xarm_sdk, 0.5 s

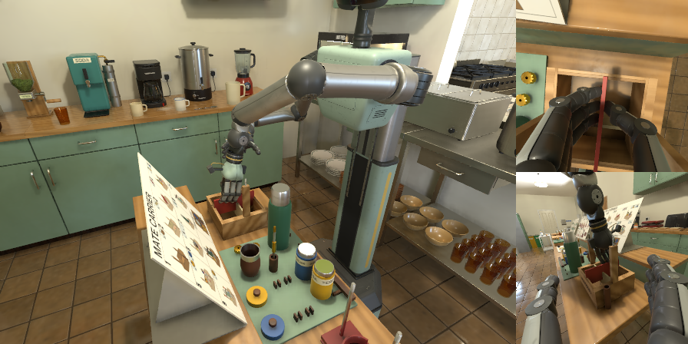R 448 -199 188, 50 87 -3, 87 -50 -1, 126, tips 0 -75 145, 23 74 147, 0 74 147, -23 74 147. L 590 -11 104, 28 6 -96, 3 -100 -5, 0, tips 0 10 144, 23 -8 146, 0 -8 146, -23 -8 146. Base. Camera 851 810 682, -38 -79 -48, -90 43 0
right.set_servo_cartesian([448.3, -198.7, 187.9, -167.6, -88.2, 47.6])
right.set_gripper_position(850)
right.move_thumb(0.0, -75.3, 145.1)
right.move_index(23.0, 73.6, 146.7)
right.move_middle(0.0, 73.6, 146.7)
right.move_ring(-23.0, 73.6, 146.7)
left.set_servo_cartesian([590.1, -10.9, 103.9, -177.1, -16.2, 0.8])
left.set_gripper_position(0)
left.move_thumb(0.0, 9.8, 144.4)
left.move_index(23.0, -7.9, 146.0)
left.move_middle(0.0, -7.7, 145.8)
left.move_ring(-23.0, -8.2, 145.8)
base.move(0.0, 0.0, 0.0)

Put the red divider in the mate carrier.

right.set_servo_cartesian([448.5, -198.7, 187.9, -168.2, -88.2, 48.2])
left.set_servo_cartesian([592.1, -12.3, 103.8, -177.1, -16.3, 0.9])
left.move_thumb(0.0, -10.6, 134.1)
left.move_index(23.0, 3.7, 140.5)
left.move_middle(0.0, 8.5, 137.6)
left.move_ring(-23.0, 4.1, 140.2)
base.move(0.1, 0.0, 0.0)
